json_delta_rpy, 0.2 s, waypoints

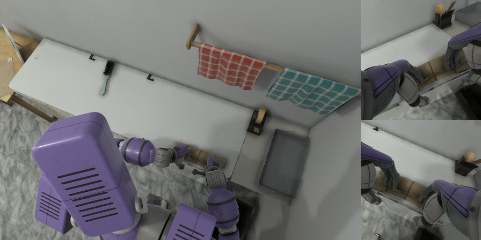R 319 -144 832, -25 25 -94, 97 -1 -26, 45, tips 15 17 124, 21 77 126, 4 77 125, -13 77 122. L 322 -37 832, -24 -24 -94, -97 1 25, 45, tips 15 -17 124, 21 -77 125, 4 -77 126, -13 -77 121. Base. Camera 144 -190 1965, 30 21 -93, 39 -92 -8

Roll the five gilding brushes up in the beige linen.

{"right": {"position": {"x": -15.5, "y": 0.3, "z": -7.5}, "rotation": {"roll": 0.0, "pitch": 0.2, "yaw": 0.0}, "thumb": {"thumb_x": 0.1, "thumb_y": 0.4, "thumb_z": -0.1}, "middle": {"middle_x": -0.4, "middle_y": -0.4, "middle_z": -0.3}, "ring": {"ring_x": 0.0, "ring_y": 0.2, "ring_z": 0.0}}, "left": {"position": {"x": -17.2, "y": -0.1, "z": -9.2}, "rotation": {"roll": 0.0, "pitch": 0.7, "yaw": 0.0}, "grip": 0.46, "thumb": {"thumb_x": 0.1, "thumb_y": -0.1, "thumb_z": 0.0}, "index": {"index_x": 0.0, "index_y": 0.2, "index_z": 0.0}, "middle": {"middle_x": -0.2, "middle_y": -0.6, "middle_z": -0.4}, "ring": {"ring_x": 0.5, "ring_y": 0.7, "ring_z": 0.0}}}
